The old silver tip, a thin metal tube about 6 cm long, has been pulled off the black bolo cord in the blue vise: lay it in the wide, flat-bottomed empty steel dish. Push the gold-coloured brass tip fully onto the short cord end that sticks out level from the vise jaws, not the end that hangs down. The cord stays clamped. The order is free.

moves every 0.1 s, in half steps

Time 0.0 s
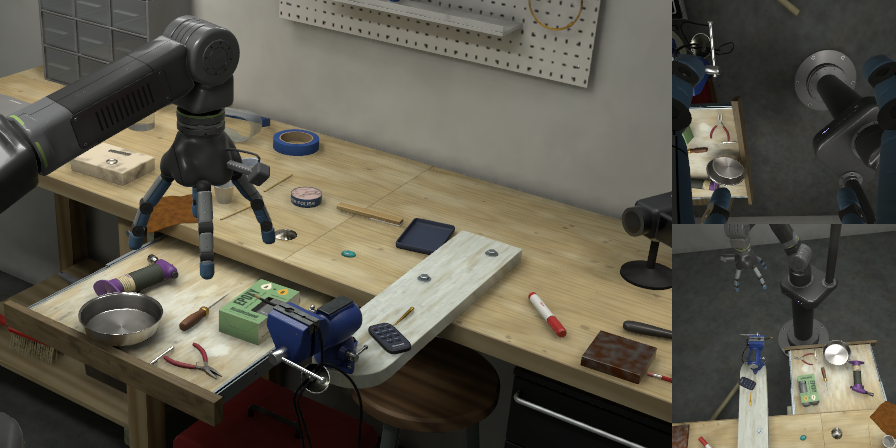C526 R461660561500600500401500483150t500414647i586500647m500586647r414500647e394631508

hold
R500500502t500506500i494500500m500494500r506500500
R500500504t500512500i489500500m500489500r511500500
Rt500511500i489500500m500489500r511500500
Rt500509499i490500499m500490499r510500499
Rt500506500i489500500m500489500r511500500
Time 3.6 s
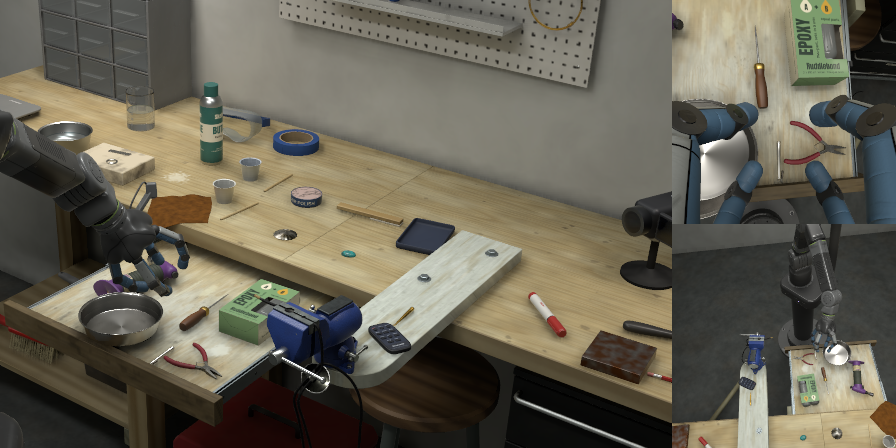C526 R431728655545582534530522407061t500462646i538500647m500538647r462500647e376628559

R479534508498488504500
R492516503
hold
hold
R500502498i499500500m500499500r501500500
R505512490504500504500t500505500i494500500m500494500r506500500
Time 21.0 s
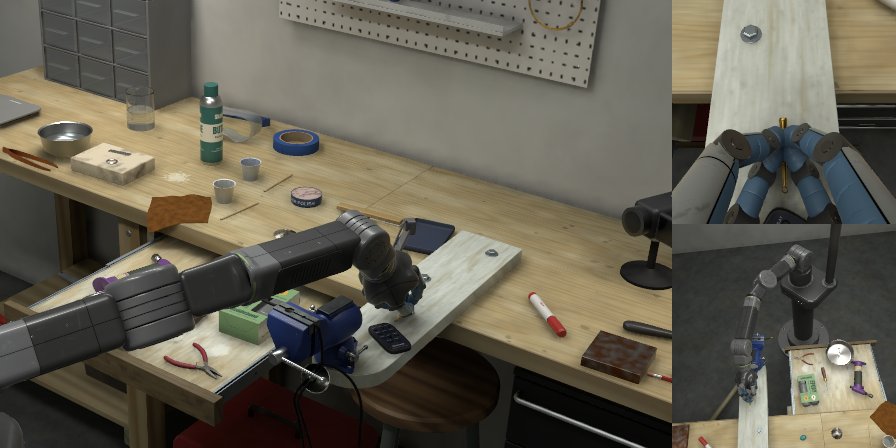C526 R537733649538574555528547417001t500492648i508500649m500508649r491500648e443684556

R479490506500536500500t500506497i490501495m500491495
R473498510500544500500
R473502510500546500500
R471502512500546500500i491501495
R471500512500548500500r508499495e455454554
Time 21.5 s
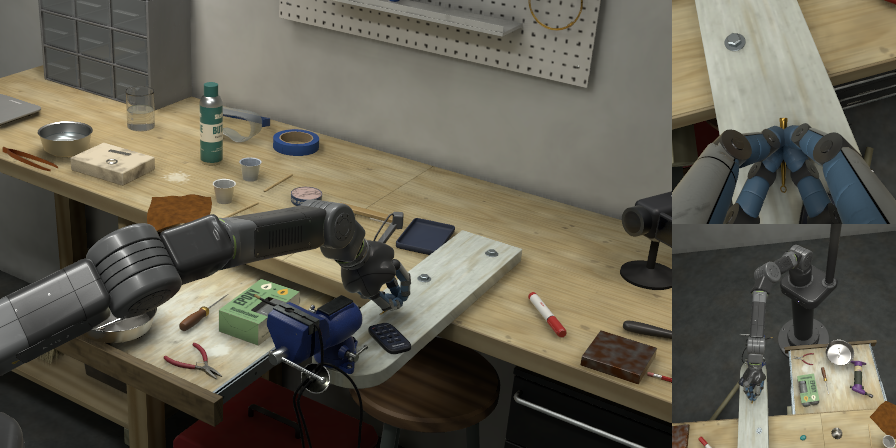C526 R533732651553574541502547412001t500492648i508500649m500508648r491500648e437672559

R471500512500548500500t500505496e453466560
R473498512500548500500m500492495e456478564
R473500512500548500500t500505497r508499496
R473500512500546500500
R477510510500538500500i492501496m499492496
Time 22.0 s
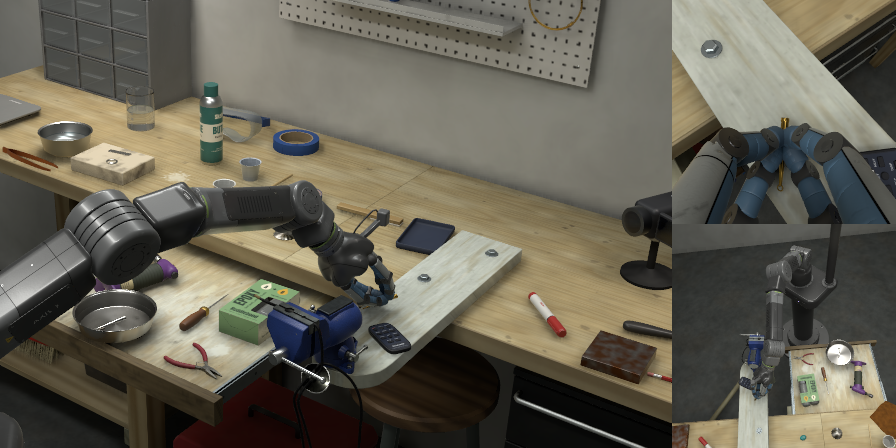C526 R527732653564574521472547417001t500491647i508500648m499508648r491499648e428667572

R485520507500528500500t500505497
R492528503500516500500
R496526502m500493496r507499496
R498518500t500501498i497501497m500497497r503499497
Rt500494499i506502498m500505498r495500498
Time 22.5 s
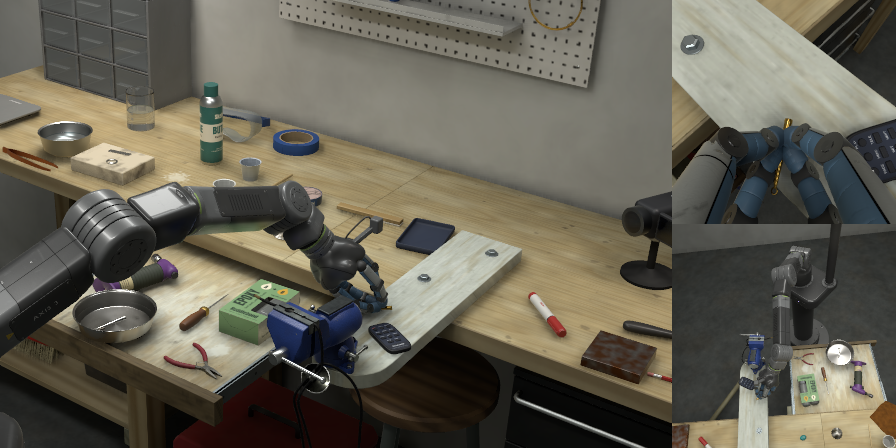C526 R525736653566574512461548421002t500490647i508500648m499509648r491499647e427670577

Rt500490499i512501499m500511499r490500499
Rt500491500m500511500r490500500
hold
R500500500i503500500m500508502r494501501
R500490500t500501500r495502502
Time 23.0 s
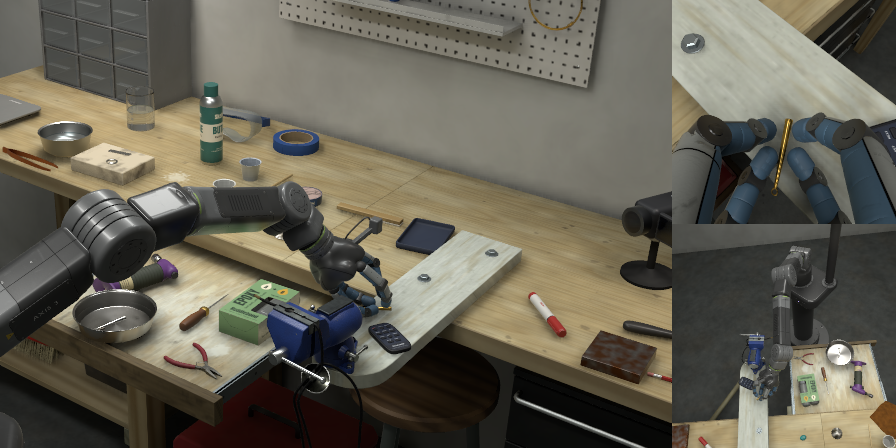C526 R525736654566574512461548421020t500480646i519501647m500516645r483498645e427670577

R500476500498498502500t500497500i504500500m500511503r492502502
R502468500492492501500t500491500i509499500m500517502r486502501
R504466500486482499500t500486500i514499500m500515500r485501500
R504474498478474498500t500484500i516499500m500514499r485500499
R504480498474468500500t500490500m500508499r491500500
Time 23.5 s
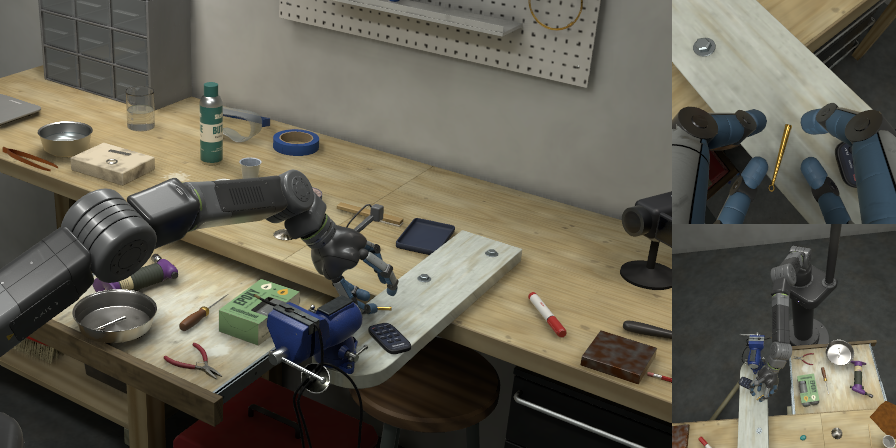C526 R525731654565575513468542415051t500467646i532500647m500534647r466500647e427669576

R506482499472466500500m500504500
R506484499472466500500
R506482499472466500500
R504482498472466500500
R506482499472466500500
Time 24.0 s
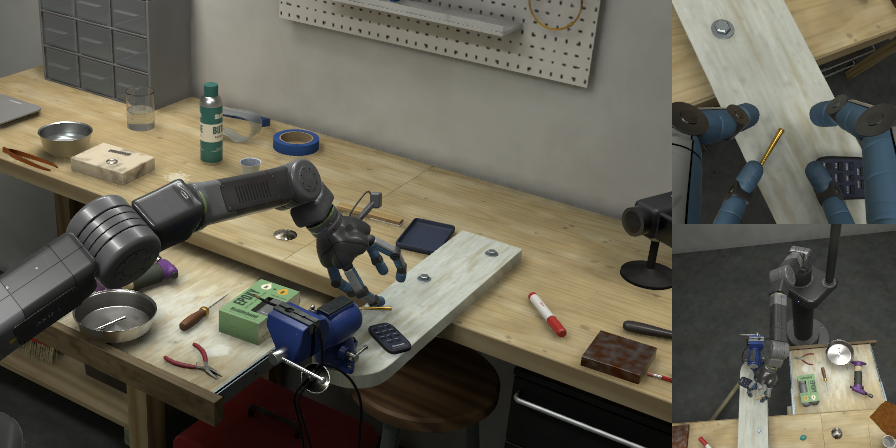C526 R526727653562578512492522403060t500462646i538500647m500538647r462500647e428672576

R504484498472466500500
R506486499474468500500
R504486500476472498500
R504490500482478498500
R502492500486486499500
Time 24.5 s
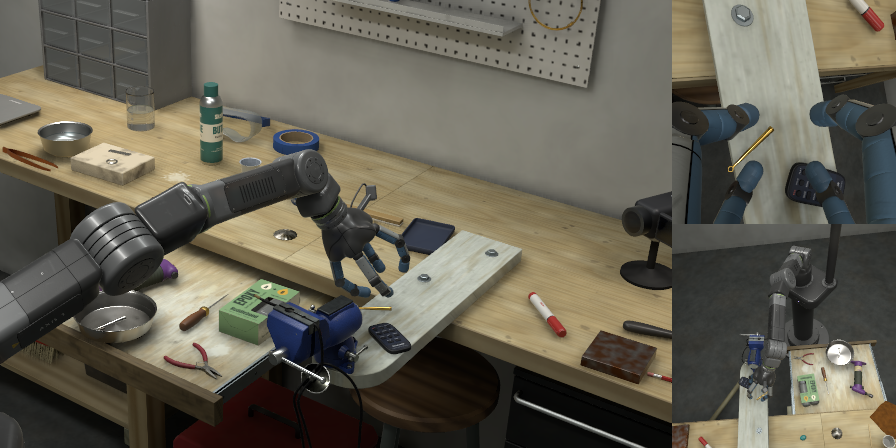C526 R527724653560579511515503401060t500462646i538500647m500538647r462500647e429675577

R500494500492492499500
hold
R500500500
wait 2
Rt500497501i504500501m500502501r496500501
Rt500486504i517500502m500514503r483500503
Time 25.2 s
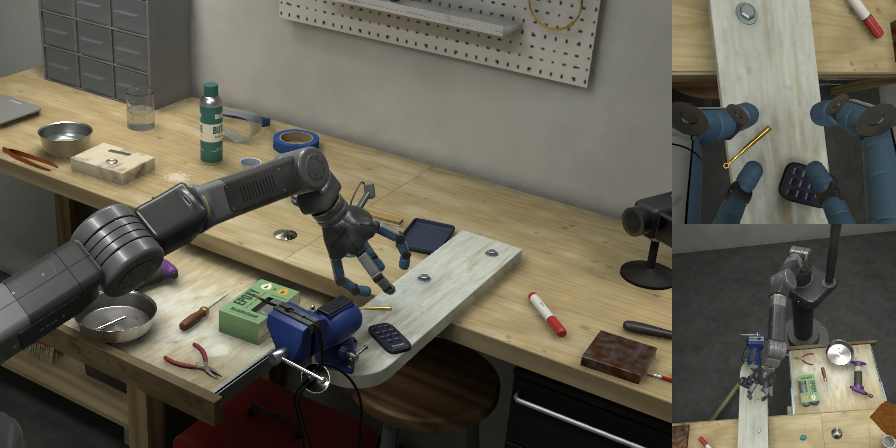C526 R527723653559580511518500402063t500461647i540500647m500540647r460500647e429676578

Rt500470504i543500501m500530503r450500498
Rt500463501i566500485m500540500r437500488
Rt500469497i556500481m500535497r448500484
Rt500480496i529500486
Rt500489496i512500492r487500491
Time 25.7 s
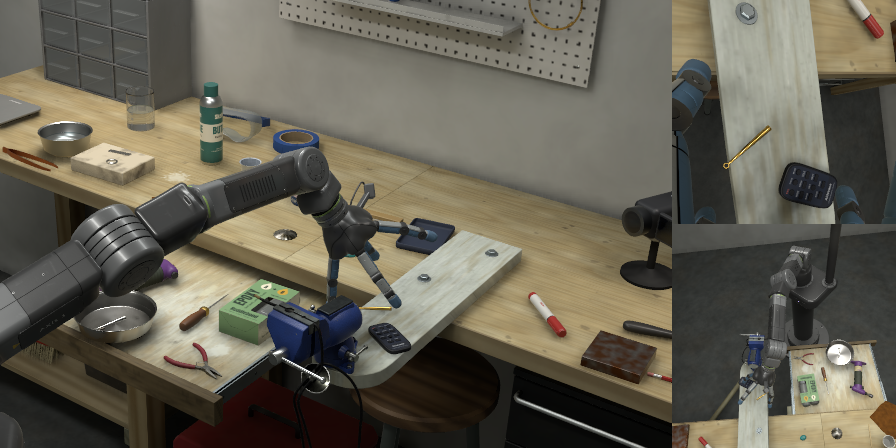C526 R527723653559580511518500402150t500417648i607500635m500585647r393500636e429676578

Rt500494498i507500495r492500493
Rt500499499r494500494
R500504500t500511500i504500497m500495499
R502508500500502500500t500514501m500489500
R504514500500504500500t500512500m500489499
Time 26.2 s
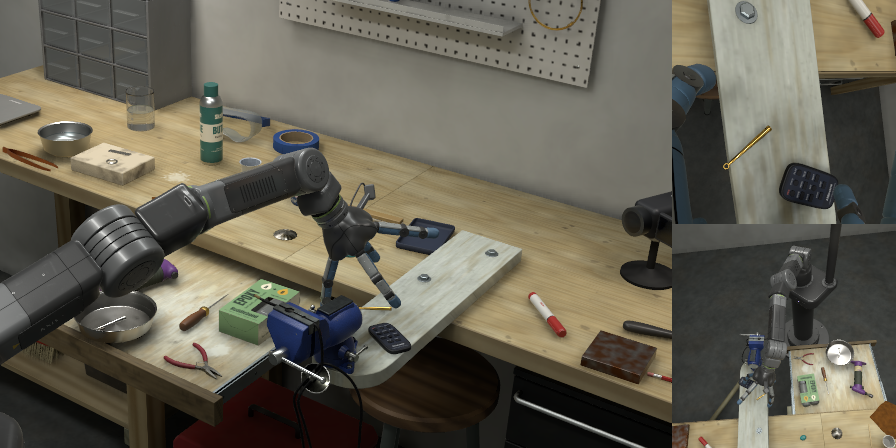C526 R528724653559580510517500402137t500425647i615500629m500578647r386500629e429676578

R504516502t500508500m500489500r499500500
R504518502500504498500t500506500m500489500
R504516500500506498500t500504500m500489500
R502518500t500504500m500489500
R504516500500504498500t500506500m500489500
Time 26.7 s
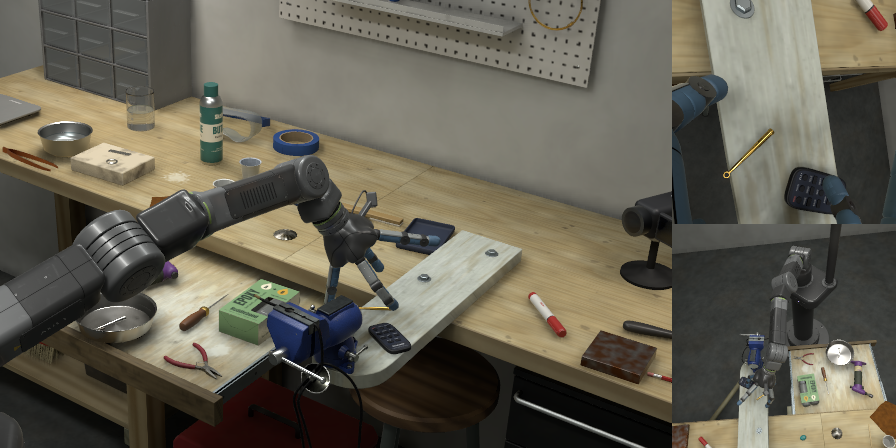C526 R528728653560579508514500401112t500434647i615500629m500561647r385500629e429679580

R504516500500504498500t500507500m500489500
R504516502500506498500t500508500m500489500
R504516502t500508500m500488500
R502516502500504498500t500508500m500488497
R504518500500504498500t500507500m500488493
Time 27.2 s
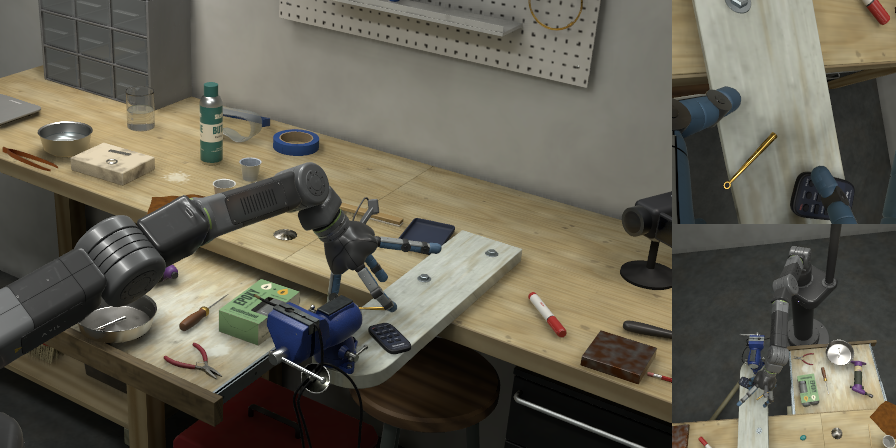C526 R529731653562578506511500401082t500446647i615500629m500544645r385500629e429682581

R504518500500504500500t500507500m500488489
R504518500500506500500t500511498m500488489
R504516500t500512494m500489492
R502516502500504498500t500512490m500489496
R504514502500504498500t500511489m500491499
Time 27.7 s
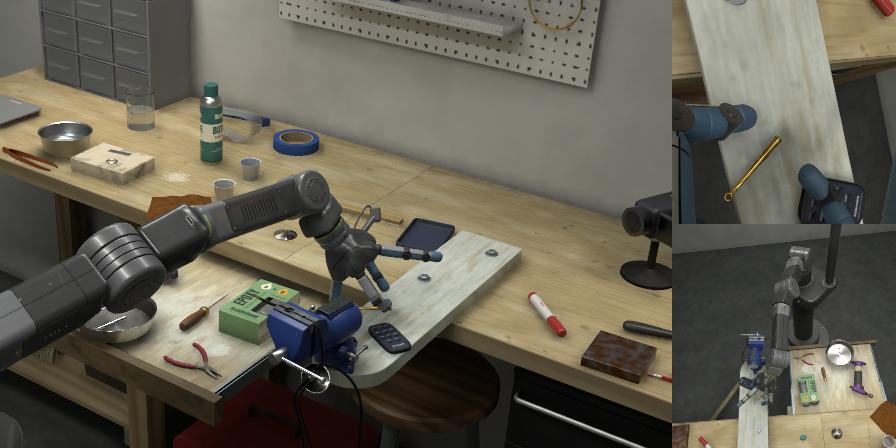C526 R530735654562578504507500400048t500463639i615500629m500526633r385500629e429686583

R502512502500504498500t500512492m500489500
R502508500t500509495m500495500
Rt500507498m500495500
Rt500505499
Rt500504500
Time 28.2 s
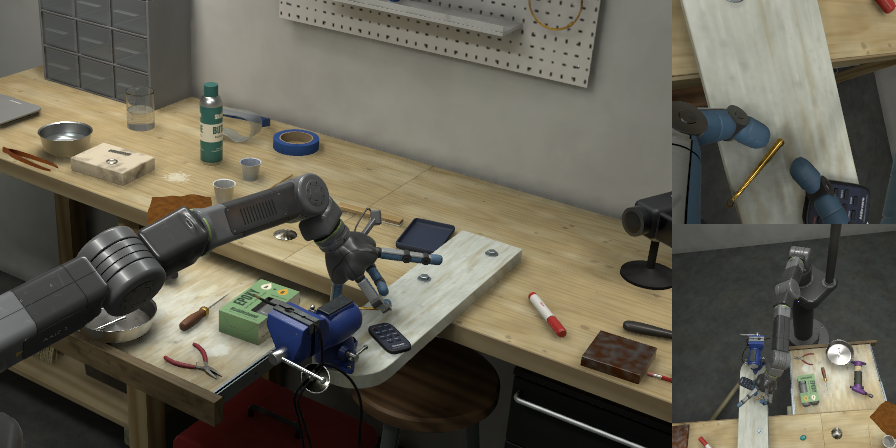C526 R530736654563578503506500400027t500475633i615500629m500518633r385500629e428687584

Rt500505500
Rt500506500
Rt500505500
R500502500t500500499m500498499
R500510500t500501498i498500502m500495497r502500502
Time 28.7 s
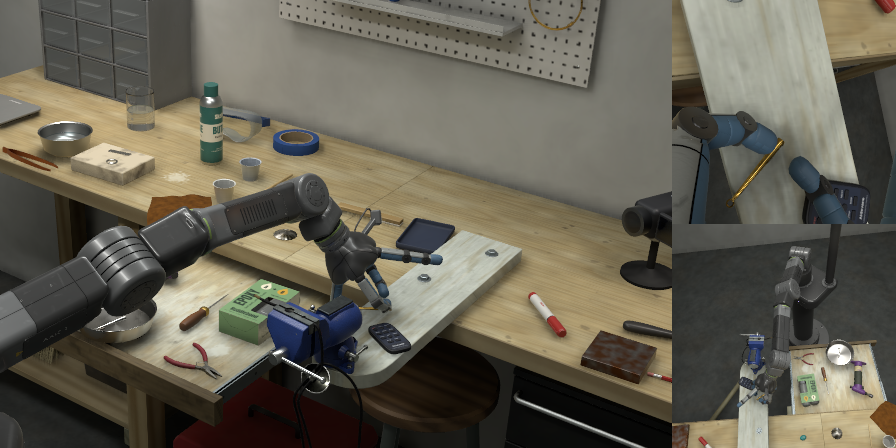C526 R530736654563578503506500400020t500481632i615500629m500517633r385500629e428687584

R500516500t500502500i500500499m500500499r500499500
R500520500t500502501m500501501r500500499
R500518500r499500499
R500516500i504500496m500501501
R500512500i504500496r497500497
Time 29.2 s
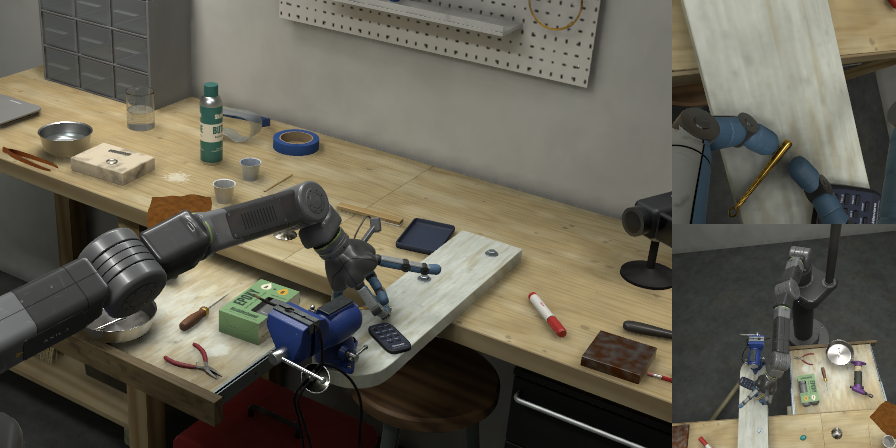C526 R530740654563578503506500400018t500483633i611500632m500517633r387500631e429688584

R500508500
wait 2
Rt500504500i504500497m500496500r498500498
Rt500505500m500495500
Rm500495500
Rt500504500m500495500
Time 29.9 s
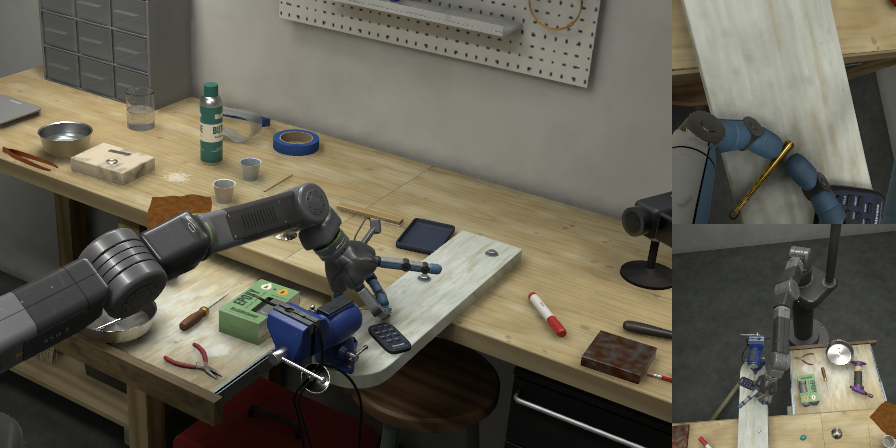C526 R530740654563578503506500400009t500487632i614500630m500512633r388500632e429688584

Rt500504500m500495500
Rt500504500m500495500
Rm499495500
Rt500501499i499500501m499498498r498500498
Rt500502498i495500504m499495496r501500501
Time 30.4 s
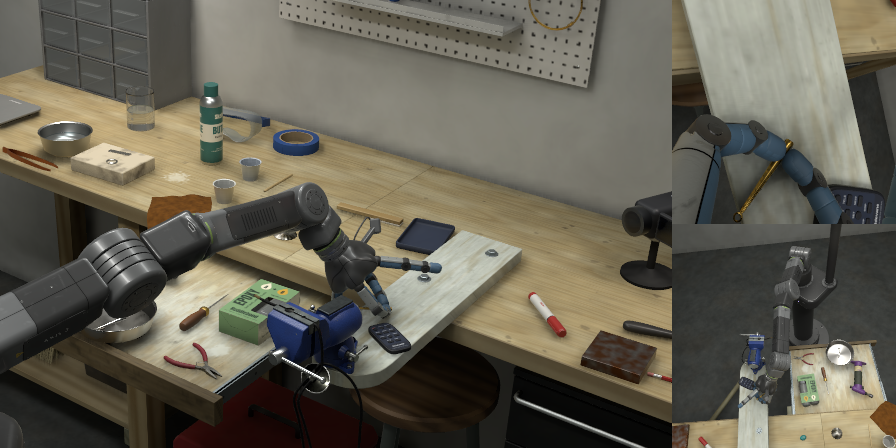C526 R530740654563578503506500400002t500491633i615500629m501508633r388500632e429688584

Ri494500505r504500503
Rt500504498i494500505m499494496r505500504
Ri494500505r505500504
Ri494500505r506500504
Ri493500505r504500503
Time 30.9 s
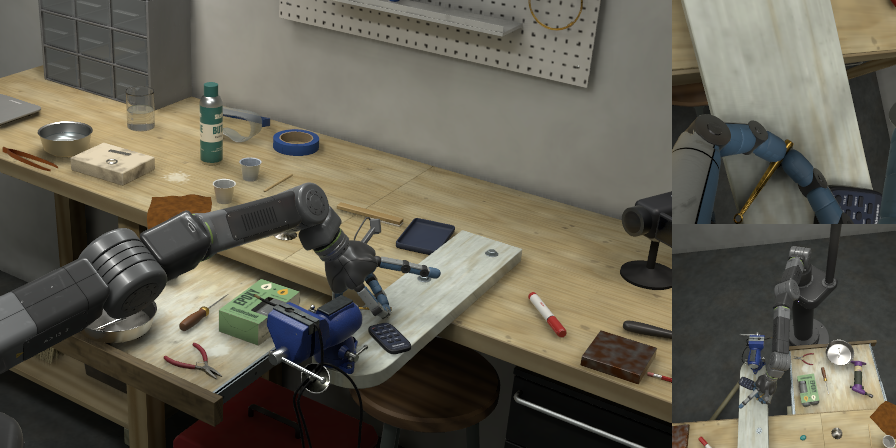C526 R530740654563578503506500400002t500491632i606500636m501509633r395500637e429688584

Rt500503498i497500502
Rr503500502
Rt500505497i499500500m499491494r501500500
Rt500509494m499485489r499500499
Rt500513490i496500502m499480483r502500501
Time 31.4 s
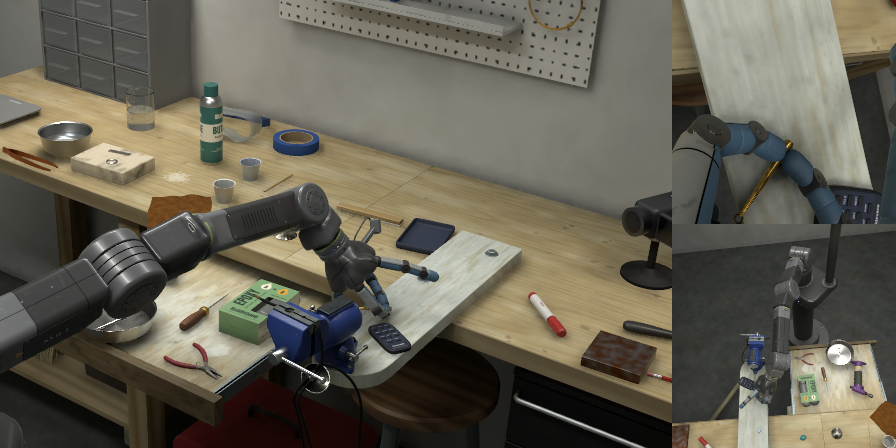C526 R530740654563578503506500400002t500491632i601500639m501509633r398500639e429688584

Ri494500504r506500503
Ri493500504
Ri494500503r506500503
R500500500r506500503
R500492500i497500501r506500503
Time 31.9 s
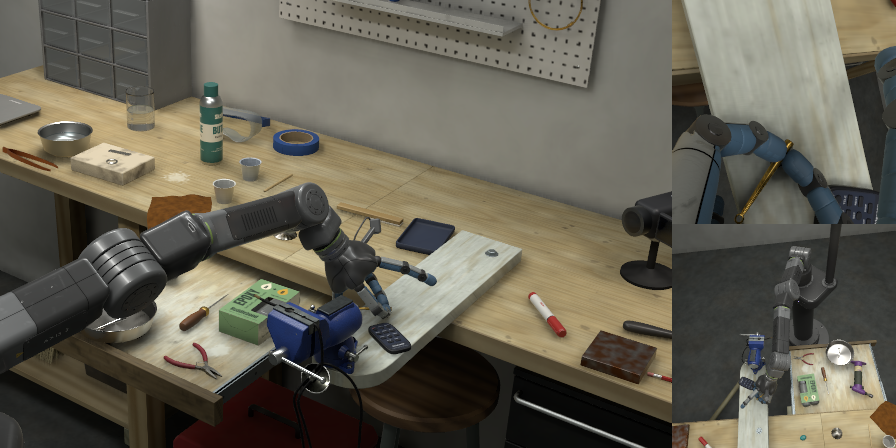C526 R530740654563578503506500400002t500491632i593500644m501509633r407500643e429688584

R494478499i497500501
R484456499t500510492i497500501m499483486r503500501
R468440497t500506495i497500501m499488491r503500501
R444434493t500506496m499490492r501500501e481394466
R421436489e470376457
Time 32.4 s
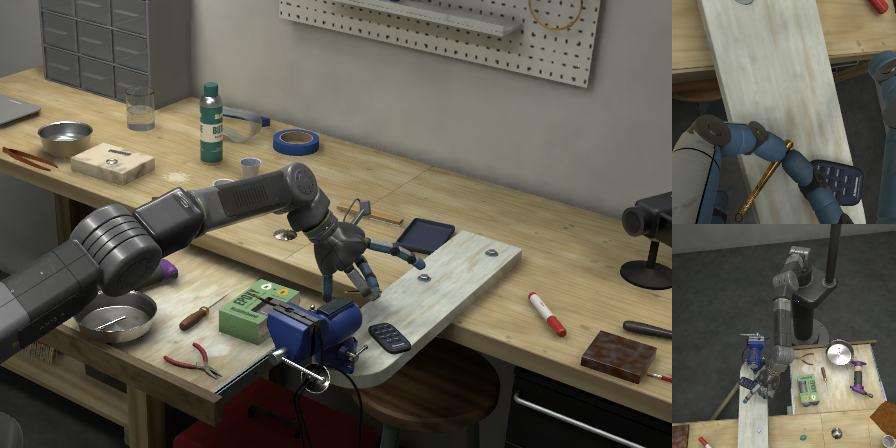C526 R523730653563577504506500400002t500491632i589500645m501509633r411500645e428677581

R401442481e456370452
R387448478t500506495i501500500m499489491
R379452477t500508494m499487490
R378452477t500509493m499485488r500500499
R378452477t500510492m499483486
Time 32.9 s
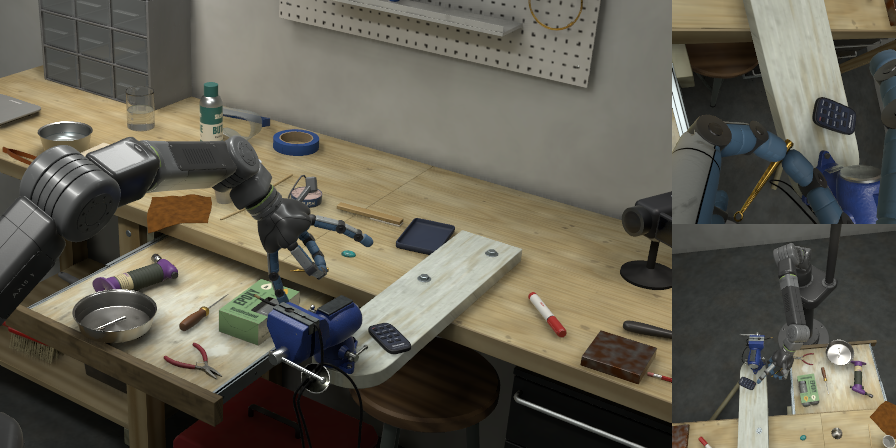C526 R499719649563577504506500400002t500491632i590500645m501509633r411500646e416651570

R378452475500502500500t500511491m499481484
R380456472504508496500t500513490m499480483r499500500
R390462466509514493500
R421476463515522487500
R453490462520528482500m499479482
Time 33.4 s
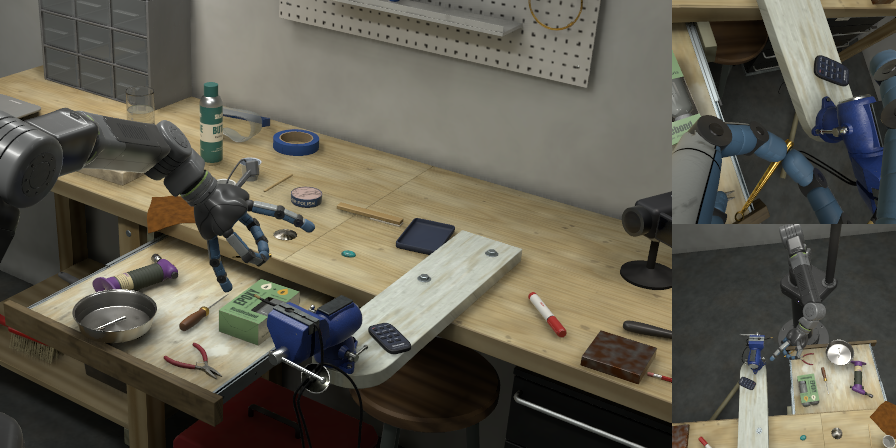C526 R477710642568573503497506400001t500492633i590500645m501509633r410500645e400636561

R479500464522532478500
R491504465522534478500
R495508465522534478500
R497508466522534478500
R497508468522534478500
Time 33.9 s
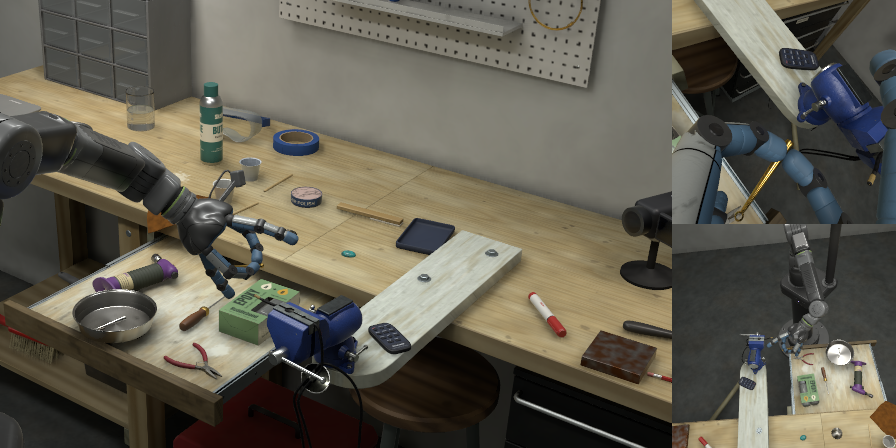C526 R475711634579561496475525406001t500492633i590500645m501509633r410500645e394633560

R497508468522532478500
R497508470520530480500
R498508472518528481500
R498506480513522485500
R499504486509514489500t500510491i499500500m499482485r501500500
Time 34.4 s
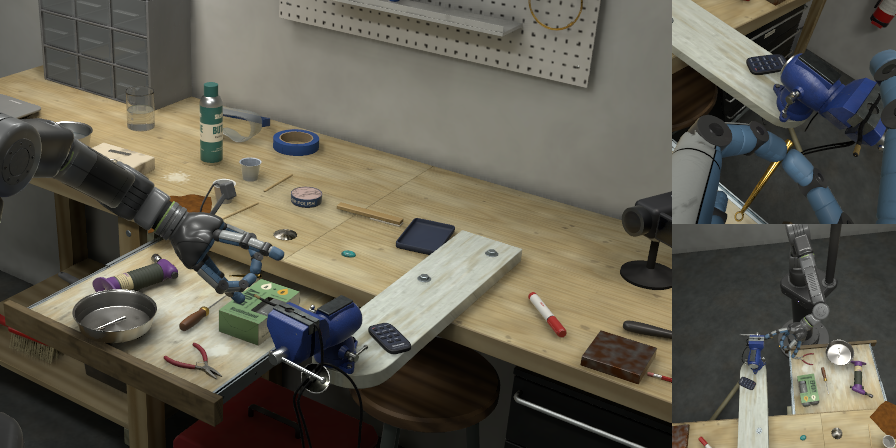C526 R474712628585550486462542417001t500492633i590500645m501509633r410500645e393633563

R499502492505508494500t500507494m499487490
Rt500505496m499489492
hold
hold
R497498486
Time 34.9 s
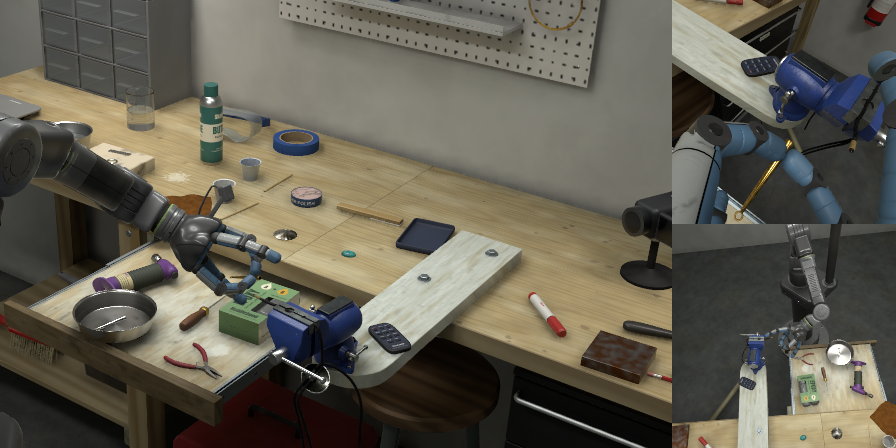C526 R474712627586549485461543419001t500491633i589500645m501509633r411500645e393634564

R494498471502498502500
R488498451
R485500442
R487500445500498502500
R490500457
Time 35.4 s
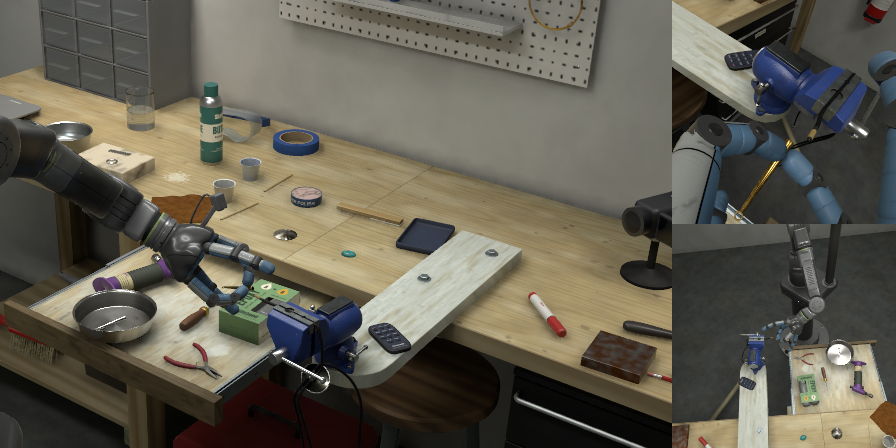C526 R472712617585550487462544419001t500491633i589500645m501509633r411500645e389630557

R494500475
R497500488500500502500
hold
hold
hold
R504502500
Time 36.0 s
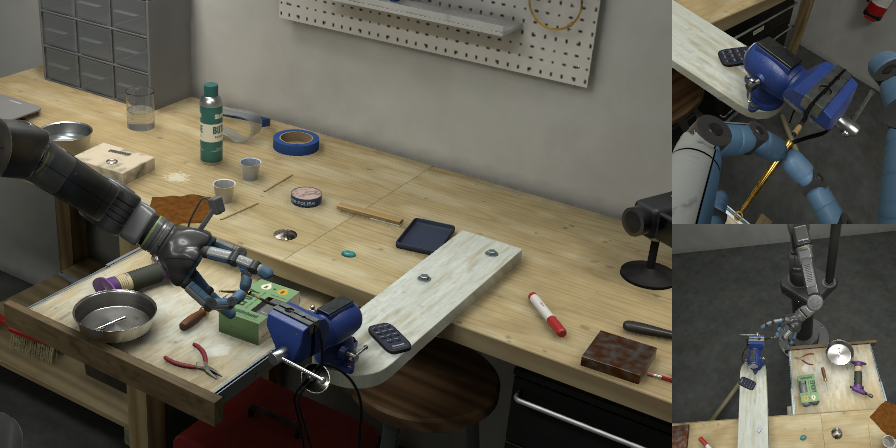C526 R471712615585551487461543419001t500491633i589500645m501509633r411500645e387628554

R506504499502502502500
R508506497
R506504495
R504502496
hold
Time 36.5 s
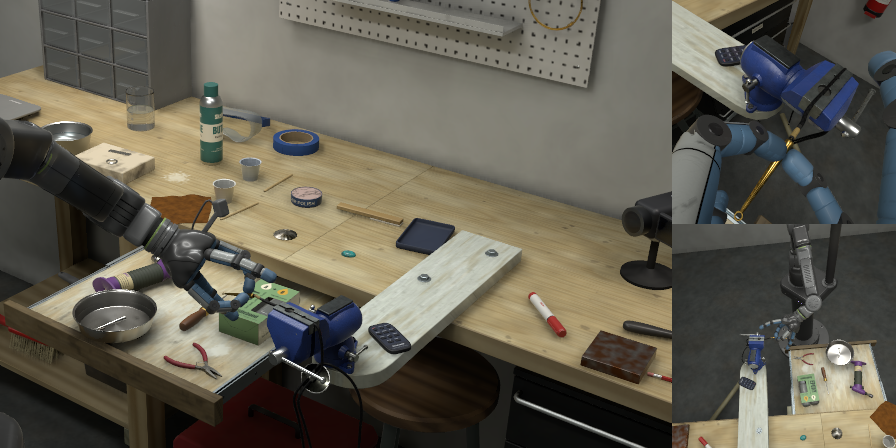C526 R473713614584552486460543419001t500491633i589500645m501509633r411500645e387629554

R502498500
R502496500
R502494500
R502494500
R502496498
hold
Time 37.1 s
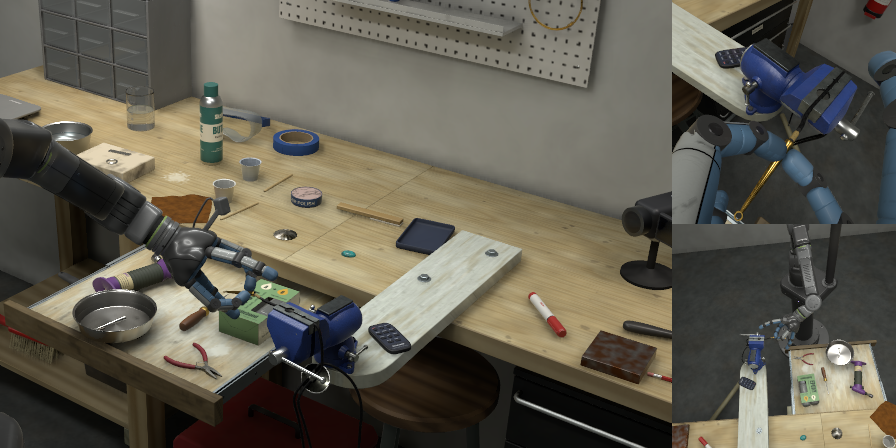C526 R473712614584552486460543419001t500491633i589500645m501509633r411500645e387628554

R502500496503500506500
R502500496509500513500
R502500496512496521500
R500498498516492525500
R500498496516490527500
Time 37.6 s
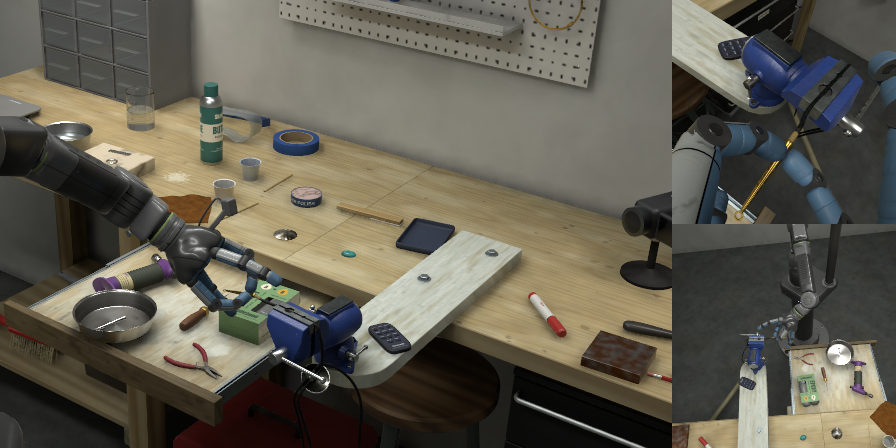C526 R473712613579561491457544421001t500491633i589500645m501509633r411500645e385627550

R500496496518490528500
R500498496518490528500
R502496496518490526500
R502496498512492519500
hold
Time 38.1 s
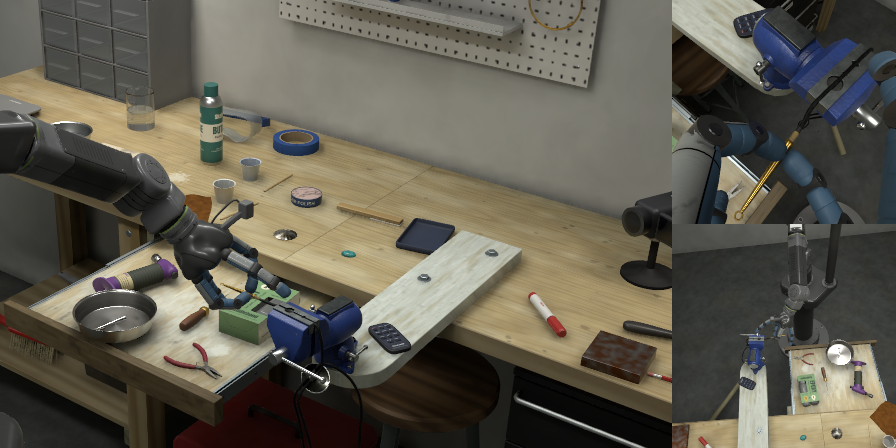C526 R473712613566575505454545424002t500491633i589500645m501509633r411500645e381625544

R500500500
hold
hold
hold
R502500498500500502500
R504498496502498504500
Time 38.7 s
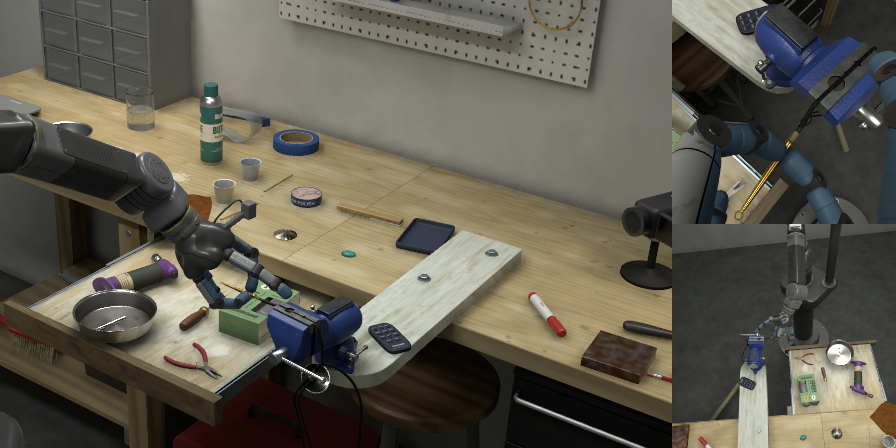C526 R473712613564576506454545423002t500491633i589500645m501509633r411500645e381625544

R506498495503498506500
R506496495504496504500
R504500496
R504502496498498498500
R504504498497498494500
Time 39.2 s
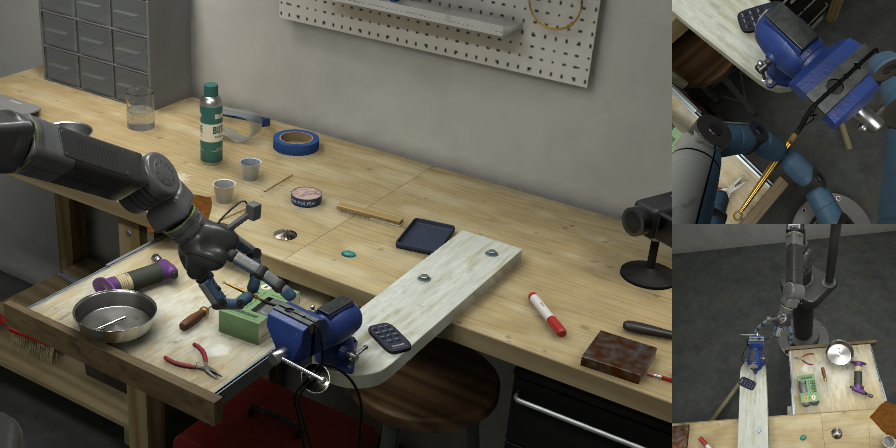C526 R474712612562578509455545423002t500491633i589500645m500508633r411500645e381625543

R502504498495498492500t500506495i501500500m499489491r499500500
R502506498495498490500t500508494m499487490
R502506498495500490500t500509493m499485488
R502506498495500490500i499500500m499486489r501500500
R502504498495500492500t500506495m499490492
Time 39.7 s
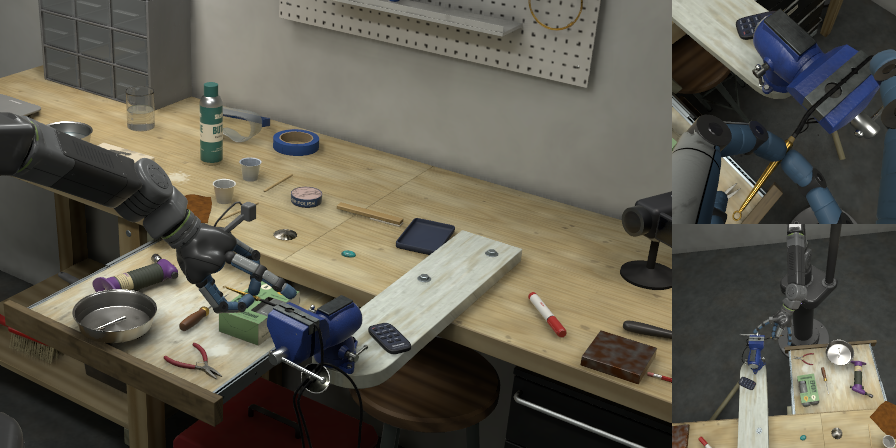C526 R474713612567573507458545421002t500491633i590500645m500508633r410500645e381625544

R502502498498498498500
R502500498502498504500m499489492
R502496498505500508500t500508494i501500500m499487490r499500500
R502496498505500508500t500509493m500485488
R502496500503500506500t500510492m500483487
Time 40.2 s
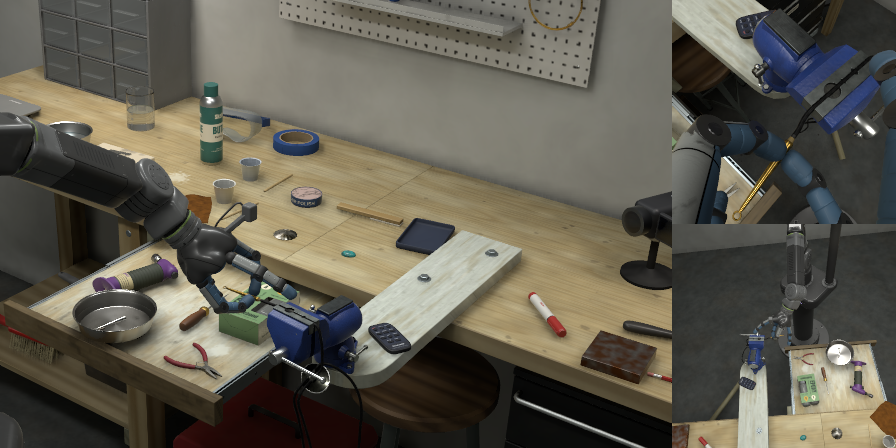C526 R475713612566575508458545421002t500491632i590500645m500508633r410500645e381625544

R502498500t500512491m500482485
Rt500513490m500480483
hold
Rt500513489
Rt500515487m500477479
R502500498500500502500t500518484m500473474
R504500498502498502500m500473473
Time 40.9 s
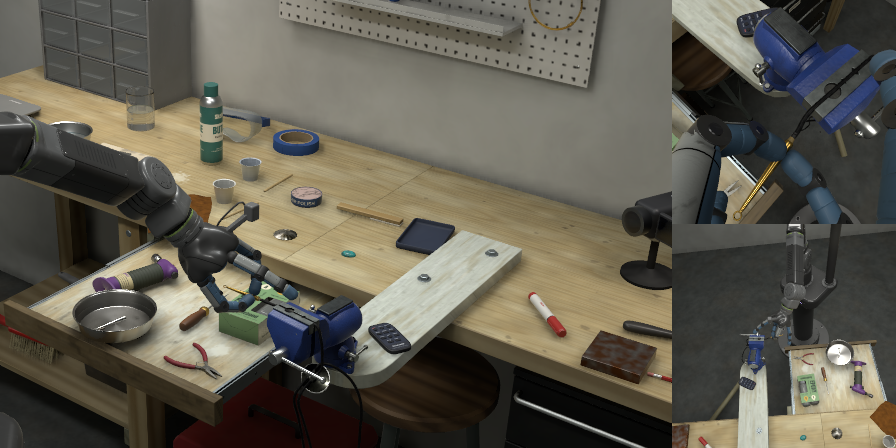C526 R475712612565576508458545421001t500491633i590500645m500509633r410500645e381625544

R506500497t500519483m500472472
R506500497
R506500497
R504500496
hold
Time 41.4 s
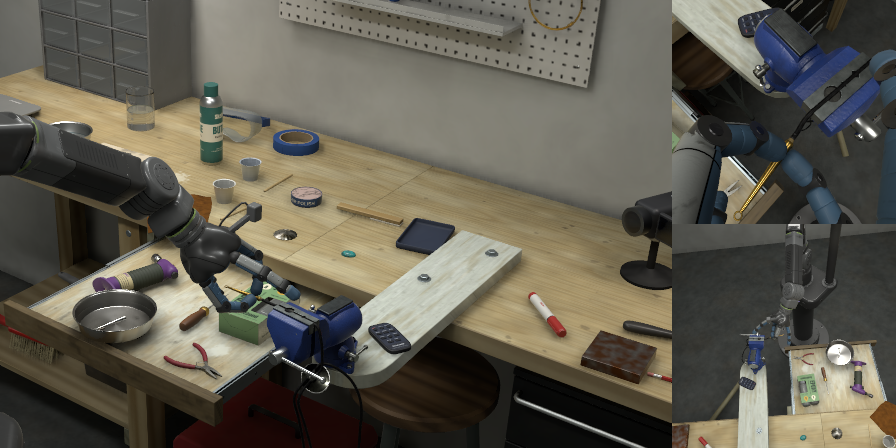C526 R475712611564576510458545421001t500491633i590500645m500509633r410500645e381625543

hold
R504502496
R506502495500498500500
hold
R508500495
R506500495500498500500
R506500495
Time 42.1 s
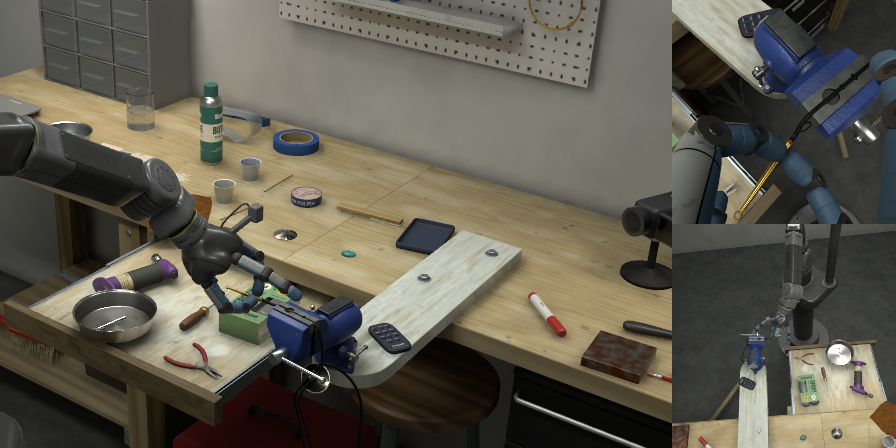C526 R476712611564576510459545421001t500491633i590500645m500509633r410500645e381625543

hold
hold
R506502497
R506502497500500500500
R508502495500498500500
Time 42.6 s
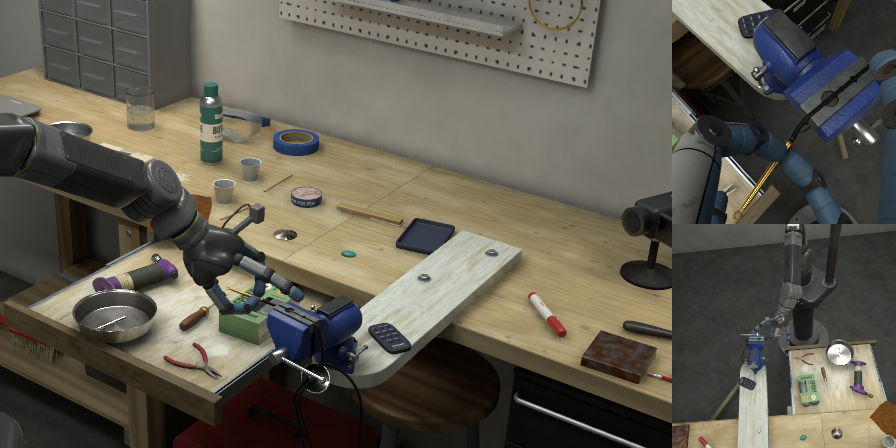C526 R476712611564576511460545420001t500491633i590500645m500509633r410500645e381625543

hold
R506500495
R506500497500498502500
hold
hold
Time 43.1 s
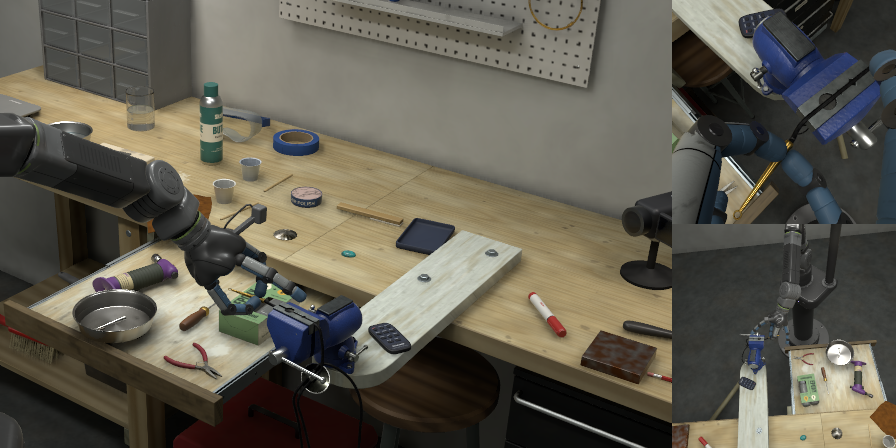C526 R477712610563577512461545420001t500492633i590500645m500509633r410500645e381625543

R504502498
hold
hold
hold
hold
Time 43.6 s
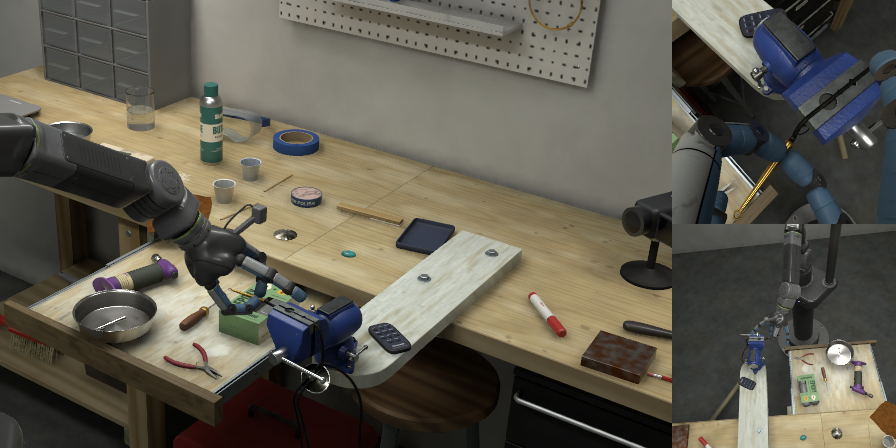C526 R477712610563577512461545420001t500492633i590500645m500509633r410500645e381625543

hold
hold
hold
R500502500500504500500
R496500504500506498500
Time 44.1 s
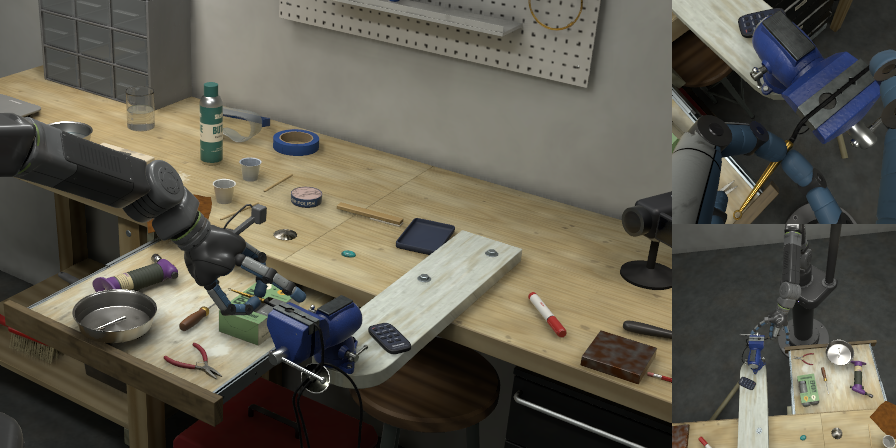C526 R477712610563577511460545420001t500492633i590500645m500509633r410500645e381625543

R494500505500506498500
R494500505500506500500
R494500503
R494500505500504500500
R494500503t500515486i498500501m501475477r502500500
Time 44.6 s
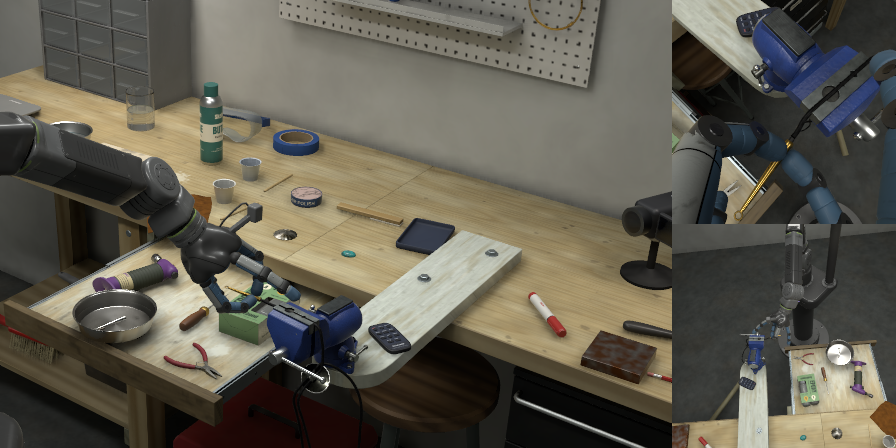C526 R475712611564576509457545422001t500492633i590500645m500509633r410500645e381625543

Rt500512490i496500502m501480483r504500501
R496498504t500510492m501483487
Rt500512490i499500500m501481484r500500501
Rt500514488i501500499m501478481r498500500
R498500502t500515486i502500499m501476478
Rt500517484i502500499m501474474r499500499
Rt500519482m501472471r499500499
Rt500510492m500484487
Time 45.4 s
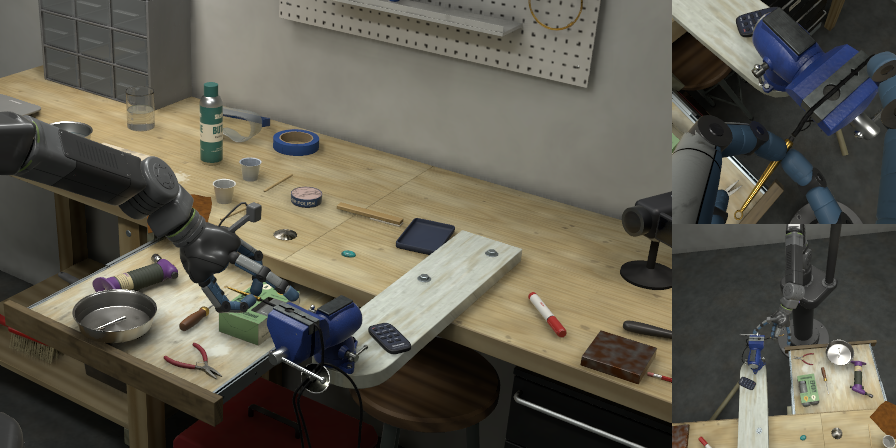C526 R475712612564576509457545422001t500491633i588500645m500508634r412500646e381625543

Rt500499500i499500500m500499500r500500501
Rm500501500
Rt500498500m500502500r501500501
Rt500497500m500503500
Rt500494500i509500496m500507500r491500495
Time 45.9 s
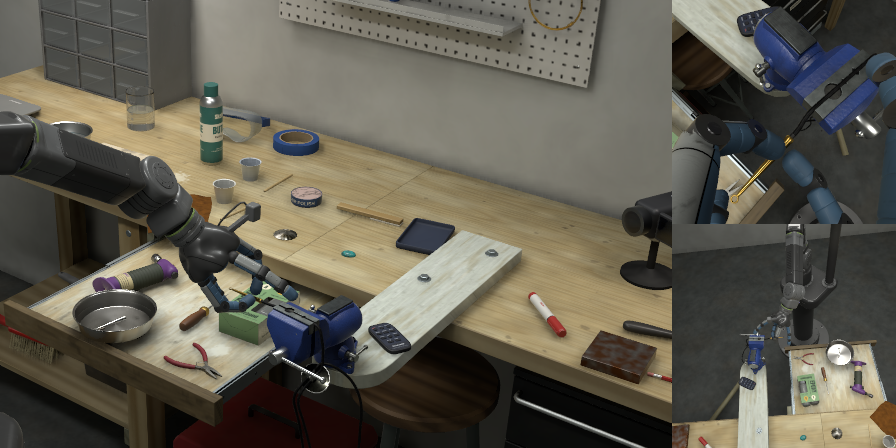C526 R475712612564576509457545422005t500489633i587500645m501510634r412500646e381625543

Rt500490499i519500491m500511499r483500490
Rt500492499i517500491
Ri513500491r487500491
Rt500499500i509500492m499502500r488500491
R494494499t500496500i511500491m499504500
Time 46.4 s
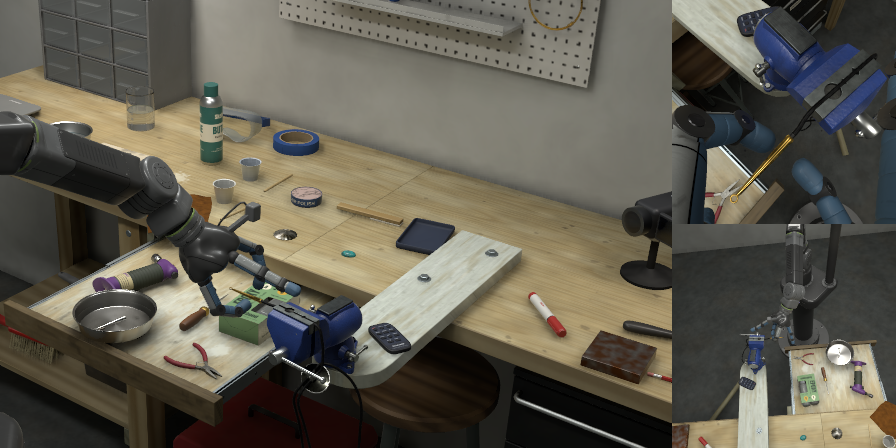C526 R475712612564576509457545422024t500480632i605500637m500520633r392500634e381625543

R486484499t500491501m500509500r494500495
R474470500t500495500i507500494m500505500
R462458503t500493500m500508500
R447446509t500492503m500511505r499500499
R434434520t500487510m500515511
